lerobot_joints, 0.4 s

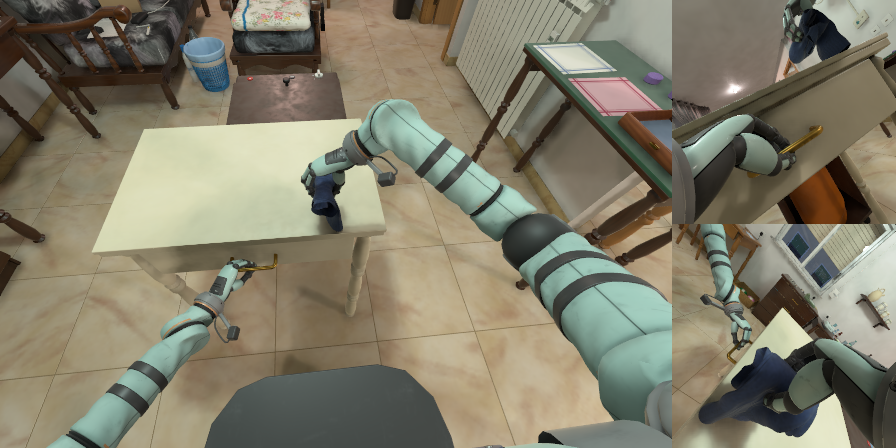R joints 55 30 -36 85 104 -83 -16, 522 -23 896, 1 14 -99, 10 99 14, 26, tips 12 18 105, 18 56 105, 4 57 105. L joints 3 30 -30 87 17 13 18, 453 167 695, 52 -47 -71, -76 13 -64, 0, tips 15 -40 103, 18 -49 105, 5 -37 103. Torso joints 242. Base. Head -6 49. Camera 139 -6 1354, 55 -7 -83, -10 -99 1
{"right_j1.pos": 55.0, "right_j2.pos": 29.5, "right_j3.pos": -35.7, "right_j4.pos": 84.9, "right_j5.pos": 103.8, "right_j6.pos": -83.2, "right_j7.pos": -16.2, "right_grip.pos": 33, "right_thumb_x.pos": 12.4, "right_thumb_y.pos": 17.6, "right_thumb_z.pos": 104.9, "right_index_x.pos": 17.6, "right_index_y.pos": 56.1, "right_index_z.pos": 105.3, "right_middle_x.pos": 3.7, "right_middle_y.pos": 56.7, "right_middle_z.pos": 105.0, "left_j1.pos": 2.7, "left_j2.pos": 29.7, "left_j3.pos": -30.0, "left_j4.pos": 86.8, "left_j5.pos": 17.1, "left_j6.pos": 12.7, "left_j7.pos": 17.7, "left_grip.pos": 0, "left_thumb_x.pos": 14.5, "left_thumb_y.pos": -39.7, "left_thumb_z.pos": 102.5, "left_index_x.pos": 17.8, "left_index_y.pos": -48.6, "left_index_z.pos": 104.6, "left_middle_x.pos": 4.6, "left_middle_y.pos": -36.6, "left_middle_z.pos": 102.7, "t1.pos": 241.9, "forward.pos": 0.0, "left.pos": 0.0, "turn_left.pos": 0.0, "pan.pos": -5.9, "tilt.pos": 49.0}

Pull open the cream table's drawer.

{"right_j1.pos": 53.6, "right_j2.pos": 28.5, "right_j3.pos": -38.3, "right_j4.pos": 91.3, "right_j5.pos": 98.8, "right_j6.pos": -81.1, "right_j7.pos": -9.7, "right_grip.pos": 29, "right_thumb_x.pos": 12.5, "right_thumb_y.pos": 20.3, "right_thumb_z.pos": 104.4, "right_index_x.pos": 17.4, "right_index_y.pos": 54.2, "right_index_z.pos": 104.7, "right_middle_x.pos": 3.7, "right_middle_y.pos": 55.9, "right_middle_z.pos": 104.8, "left_j1.pos": -6.9, "left_j2.pos": 30.3, "left_j3.pos": -28.8, "left_j4.pos": 94.9, "left_j5.pos": 15.2, "left_j6.pos": 13.8, "left_j7.pos": 14.8, "left_grip.pos": 0, "left_thumb_x.pos": 16.0, "left_thumb_y.pos": -65.4, "left_thumb_z.pos": 86.3, "left_index_x.pos": 16.5, "left_index_y.pos": -29.9, "left_index_z.pos": 95.6, "left_middle_x.pos": 4.2, "left_middle_y.pos": -31.3, "left_middle_z.pos": 99.3, "t1.pos": 242.2, "forward.pos": -0.1, "left.pos": 0.0, "turn_left.pos": 0.0, "pan.pos": -5.9, "tilt.pos": 49.0}
